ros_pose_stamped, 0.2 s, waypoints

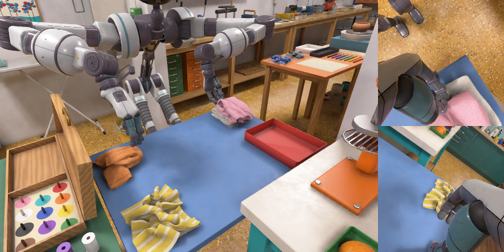R 740 -431 157, -1 0 -100, 100 0 -1, 50, tips 21 23 153, 29 93 155, 6 94 154. L 570 111 74, 82 0 -58, 58 0 82, 0, tips 23 -54 151, 33 -70 154, 6 -67 153. Base. Camera 1411 -623 585, -73 46 -51, 55 83 -5
right_pose: {position: {x: 0.7400, y: -0.4310, z: 0.1571}, orientation: {x: -0.707, y: -0.708, z: 0.005, w: 0.003}}
right_gripper: {position: 0.0503}
right_thumb: {thumb_x: 0.0214, thumb_y: 0.0229, thumb_z: 0.1529}
right_index: {index_x: 0.0295, index_y: 0.0932, index_z: 0.1546}
right_middle: {middle_x: 0.0058, middle_y: 0.0939, middle_z: 0.1544}
left_pose: {position: {x: 0.5699, y: 0.1113, z: 0.0744}, orientation: {x: 0.628, y: 0.628, z: 0.325, w: 0.326}}
left_gripper: {position: 0.0000}
left_thumb: {thumb_x: 0.0230, thumb_y: -0.0541, thumb_z: 0.1506}
left_index: {index_x: 0.0333, index_y: -0.0704, index_z: 0.1543}
left_middle: {middle_x: 0.0063, middle_y: -0.0667, middle_z: 0.1526}
base: {forward: 0.0000, left: 0.0000, turn_left: 0.000}

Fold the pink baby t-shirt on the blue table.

right_pose: {position: {x: 0.7397, y: -0.4312, z: 0.1570}, orientation: {x: -0.707, y: -0.708, z: 0.005, w: 0.003}}
right_gripper: {position: 0.0499}
right_thumb: {thumb_x: 0.0213, thumb_y: 0.0232, thumb_z: 0.1530}
right_index: {index_x: 0.0303, index_y: 0.0936, index_z: 0.1546}
right_middle: {middle_x: 0.0058, middle_y: 0.0938, middle_z: 0.1544}
left_pose: {position: {x: 0.5630, y: 0.1102, z: 0.0721}, orientation: {x: 0.629, y: 0.629, z: 0.322, w: 0.323}}
left_thumb: {thumb_x: 0.0256, thumb_y: -0.0809, thumb_z: 0.1375}
left_index: {index_x: 0.0293, index_y: -0.0485, index_z: 0.1443}
left_middle: {middle_x: 0.0064, middle_y: -0.0589, middle_z: 0.1488}
base: {forward: 0.0001, left: 0.0000, turn_left: 0.000}
